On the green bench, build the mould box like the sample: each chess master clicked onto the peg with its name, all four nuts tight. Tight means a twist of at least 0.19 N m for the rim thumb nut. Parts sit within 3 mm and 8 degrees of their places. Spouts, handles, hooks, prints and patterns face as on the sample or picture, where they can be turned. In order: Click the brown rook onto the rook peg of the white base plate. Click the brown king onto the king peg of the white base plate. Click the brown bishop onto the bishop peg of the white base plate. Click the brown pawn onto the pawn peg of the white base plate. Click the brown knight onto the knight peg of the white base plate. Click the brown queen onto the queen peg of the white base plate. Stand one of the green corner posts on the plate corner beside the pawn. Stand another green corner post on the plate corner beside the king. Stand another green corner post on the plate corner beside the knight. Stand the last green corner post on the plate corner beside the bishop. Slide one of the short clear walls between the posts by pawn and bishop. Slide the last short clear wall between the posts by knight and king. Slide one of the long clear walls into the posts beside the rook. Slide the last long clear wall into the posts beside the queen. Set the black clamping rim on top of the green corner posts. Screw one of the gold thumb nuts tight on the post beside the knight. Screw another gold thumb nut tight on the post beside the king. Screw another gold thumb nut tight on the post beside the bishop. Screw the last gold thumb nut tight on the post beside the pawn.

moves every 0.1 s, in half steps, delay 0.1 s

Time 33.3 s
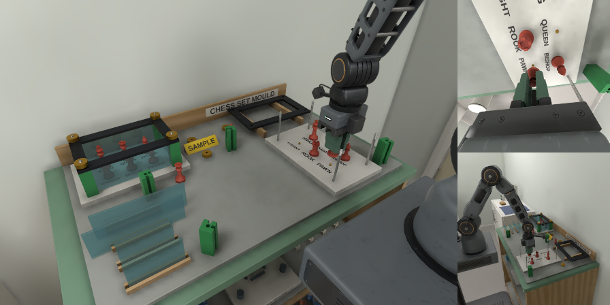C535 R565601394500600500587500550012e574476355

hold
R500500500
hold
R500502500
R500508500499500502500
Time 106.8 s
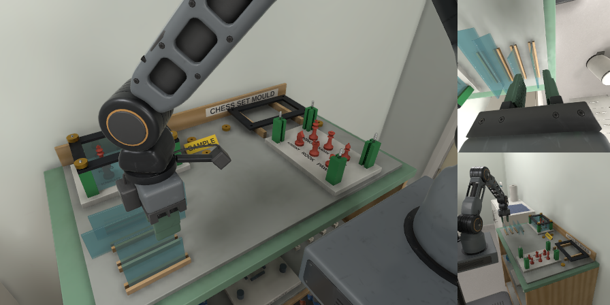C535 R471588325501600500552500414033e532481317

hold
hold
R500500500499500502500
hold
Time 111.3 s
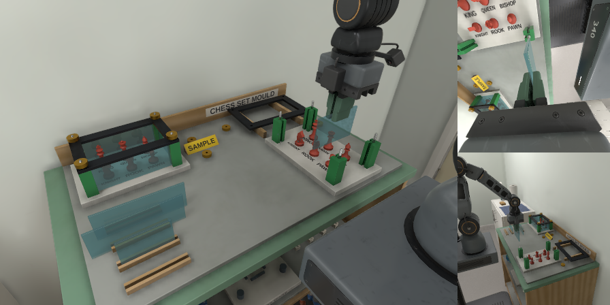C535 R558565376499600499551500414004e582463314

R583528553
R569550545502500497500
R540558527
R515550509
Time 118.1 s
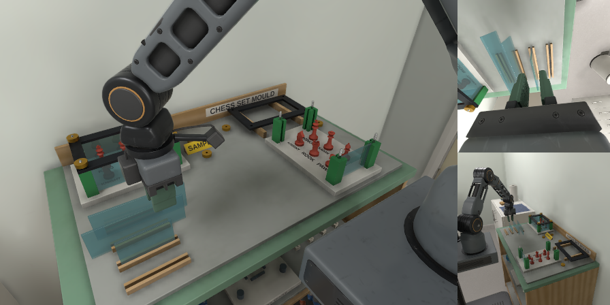C535 R466586336500600501551500414022e532483322

R469536486499500502500
R489526495
hold
hold
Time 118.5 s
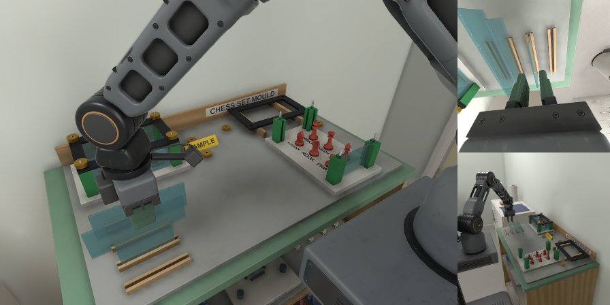C535 R462591334500600500551500414022e527487322

hold
hold
R494524501
R491546499
R493544500
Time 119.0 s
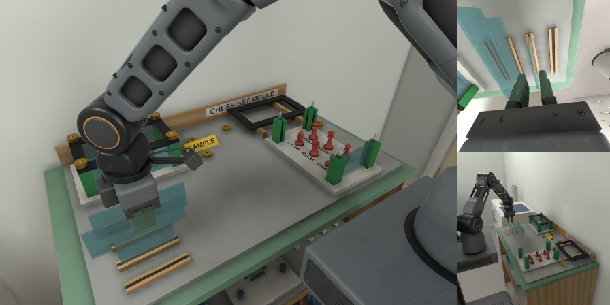C535 R461596334500600500551500414022e525490322

R498528499
R500520500
R500520500
hold
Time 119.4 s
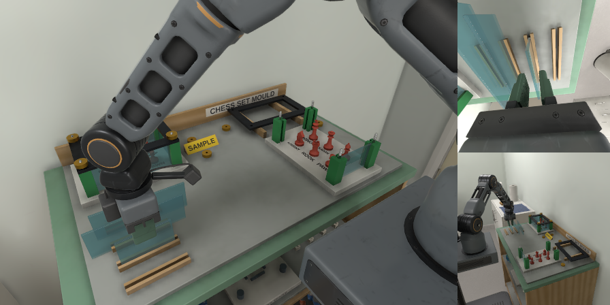C535 R461602334500600500551500414022e522493323

R500502500
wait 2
R500500500500500500478
hold
R501500498
hold
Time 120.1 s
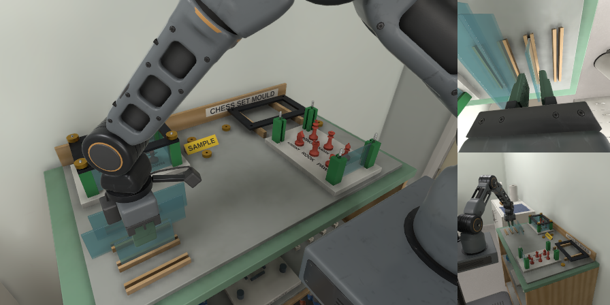C535 R461602334500600500551500414022e522493323

hold
hold
hold
hold
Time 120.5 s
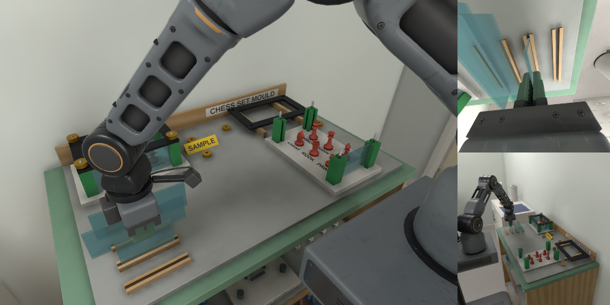C535 R461602334500600500551500414004e522493323

R502486501
R502462501
R506436506
R514414516
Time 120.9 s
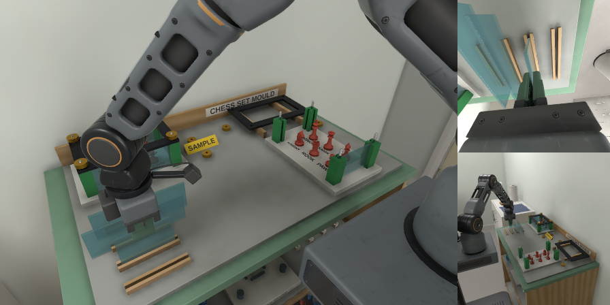C535 R461596334500600500551501414004e526489322

R526406530
R543412545
R555428560
R562446571
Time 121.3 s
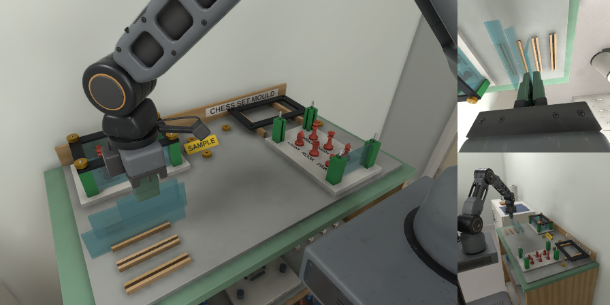C535 R468577342499600500551501414004e538478324

R568462577
R572474582
R574482583
R574490583
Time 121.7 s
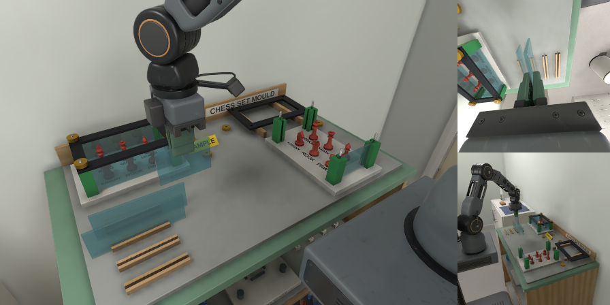C535 R483569359499600500551500414004e550472329

R573496584
R574500585
R574502585
R574502585
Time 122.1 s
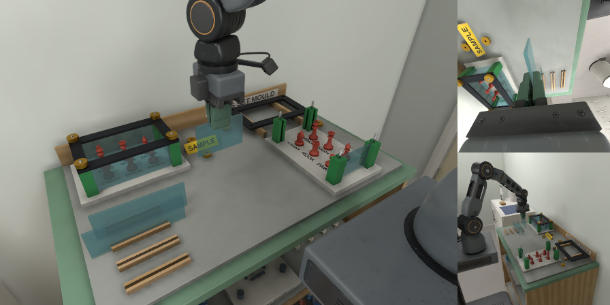C535 R500568377499600500551500414004e557470334

R574502585
R574502585
R574502585
R574500585
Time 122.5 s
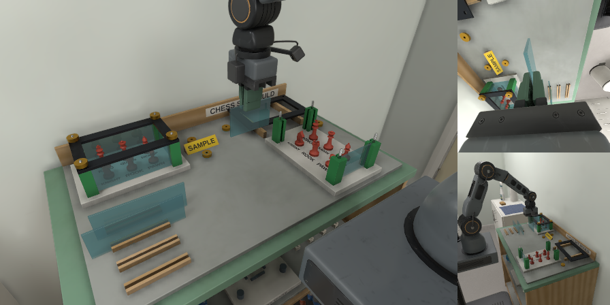C535 R516568395499600499551500414004e561471340

R574500585
R574502585
R573502584
R573500584
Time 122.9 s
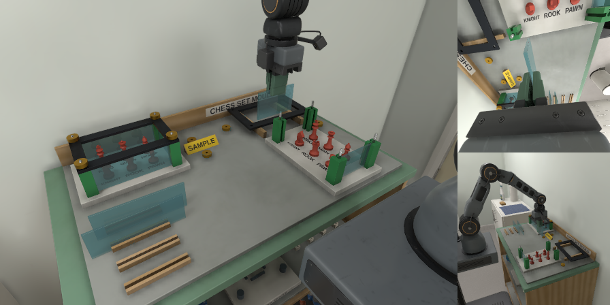C535 R533568413499600499551500414004e566474349

R570508581
R563522574
R546536554
R522548525
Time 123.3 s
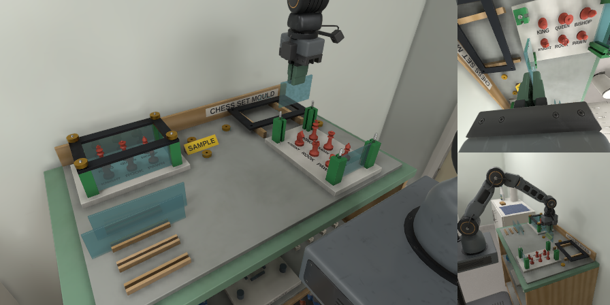C535 R547571429499600499551500414004e569480359

R504540505
R497520498
hold
R500500500
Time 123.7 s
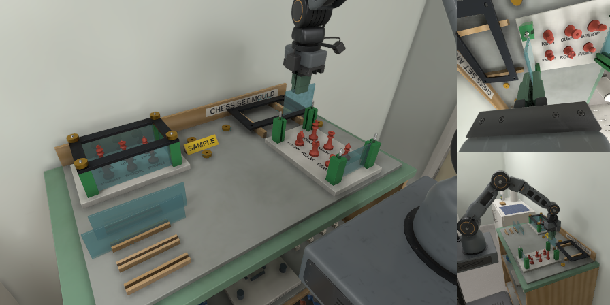C535 R549578431500600500551500414004e569482362

R500500500500502500500
hold
hold
R499506502
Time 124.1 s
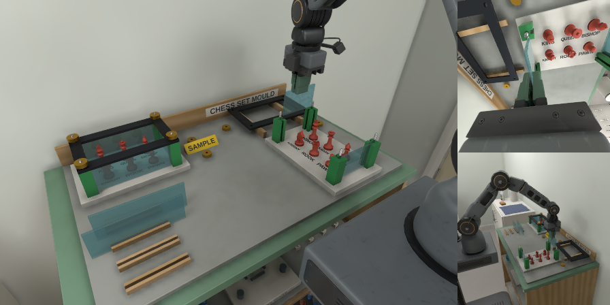C535 R549578431500600500550500413004e569482362

R501512503
R501512503
R500510500
R500510500
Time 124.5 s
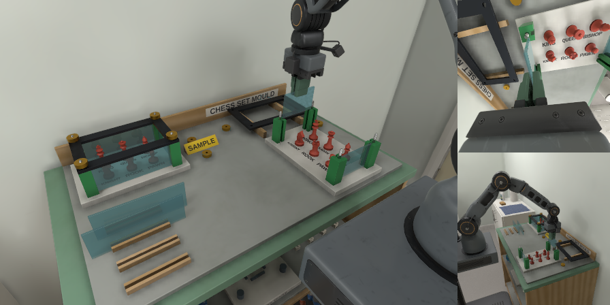C535 R549580431500600500550500413004e568483363

R500510500
R500510500
R500508500
hold
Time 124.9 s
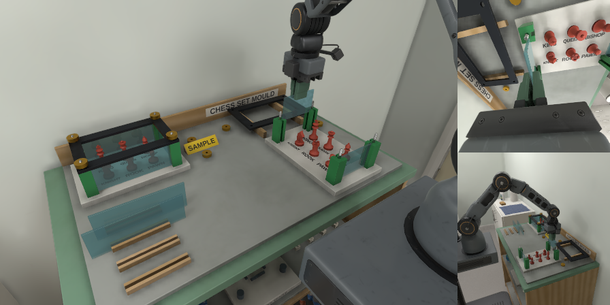C535 R549583431500600500550500414004e568484364

R500502500
hold
hold
R500516500
R500532500
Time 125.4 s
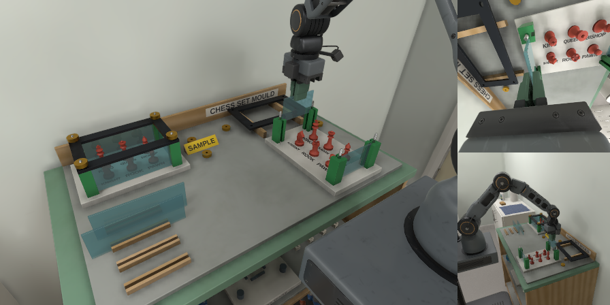C535 R549584431500600500550500414004e568485364

R500542500
R500544500
R500544500
R500540500
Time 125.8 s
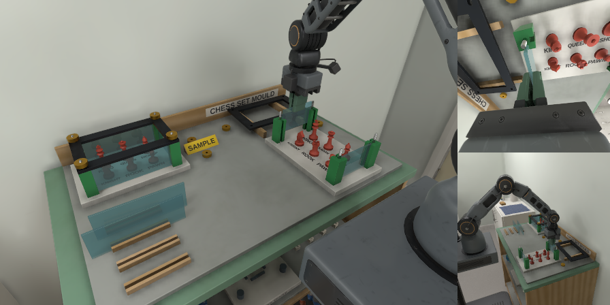C535 R548594431500600500550500414004e567489368

R500530500
R500520500
R500510500
hold
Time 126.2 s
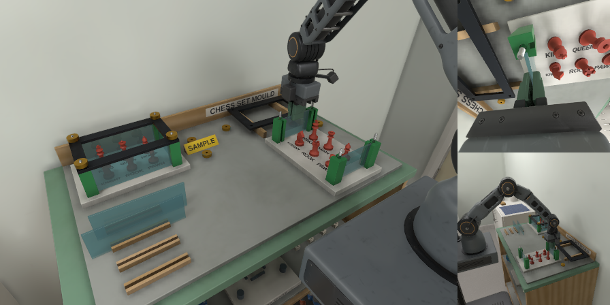C535 R548598431499600500550500414004e566491370

hold
R500506500500500500518
hold
hold
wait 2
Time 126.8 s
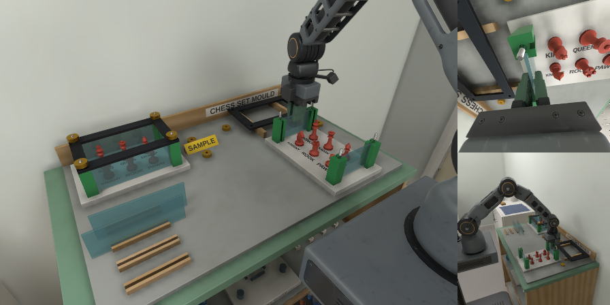C535 R548599431499600500550500414018e566492370

hold
R500486500
R500464500
R490444489
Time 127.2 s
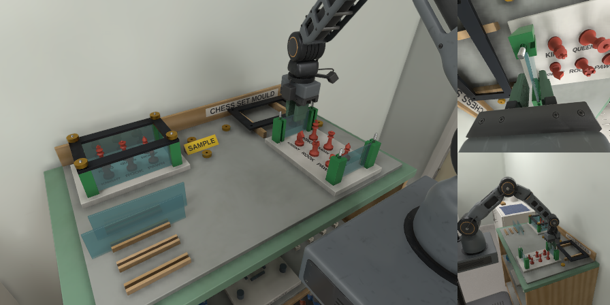C535 R548595431499600500550500414022e567490369

R472430473
R452436456
R436456440
R425478431
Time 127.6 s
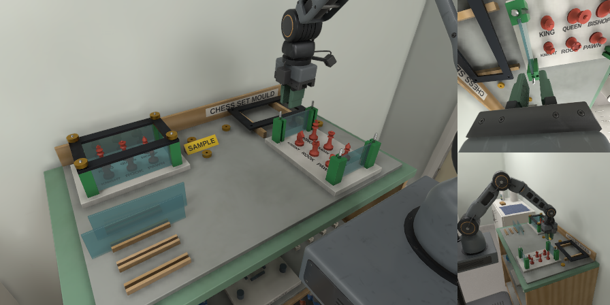C535 R539583422500600500550500413022e564481359

R422492429
R422498429
R422500429
R422500429
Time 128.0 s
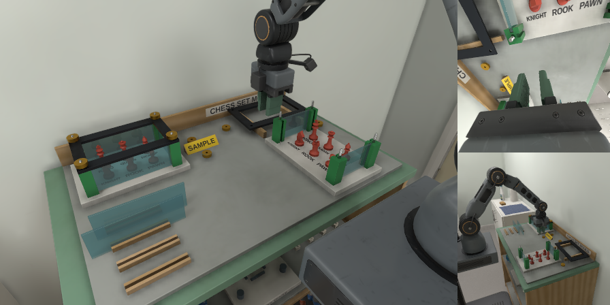C535 R521581407500600500550500414022e558478351

R422500429
R422500429
R422500429
R422500429
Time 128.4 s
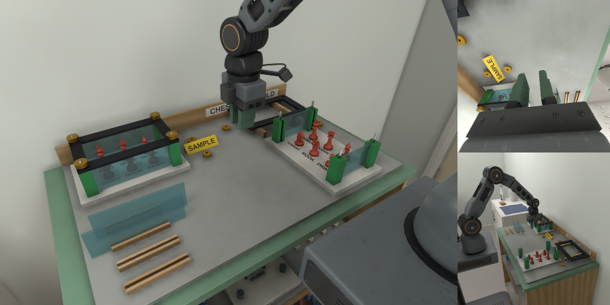C535 R504581391500600500550500413022e551477344

R422500429
R422500429
R423500427
R422500429
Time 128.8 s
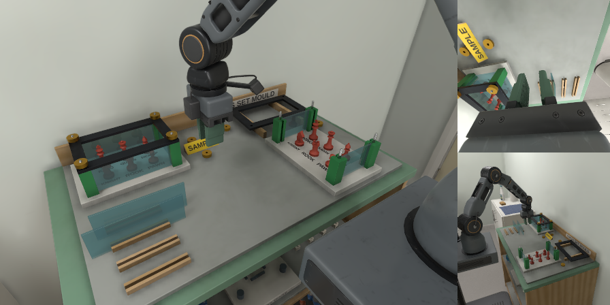C535 R487581375500600501550500414022e543479338

R422500429
R422500429
R422498429
R422500429497498501500
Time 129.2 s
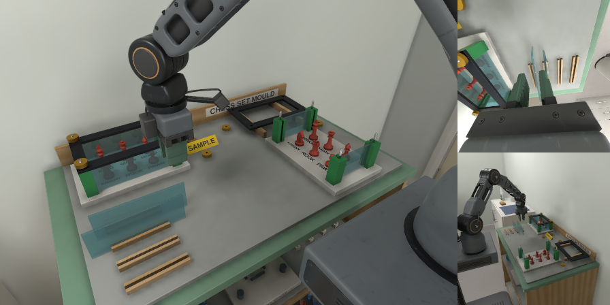C535 R469581360500600501550501413022e534483332

R422502429
R425510431
R430526434
R448540451
